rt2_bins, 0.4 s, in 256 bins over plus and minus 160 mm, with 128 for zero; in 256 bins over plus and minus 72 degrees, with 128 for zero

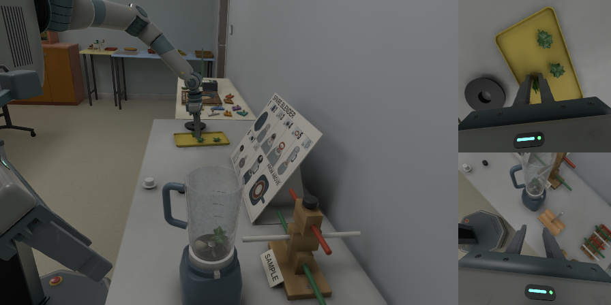R 512 -345 274, 28 41 -87, 83 -56 0, 44. L 386 719 18, 10 2 -99, 13 -99 0, 20. Base. Camera 709 -596 550, -12 90 -42, 99 15 6

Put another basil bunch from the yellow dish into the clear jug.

0 128 128 128 128 128 128 167 131 117 150 128 128 128 219 128 128 128
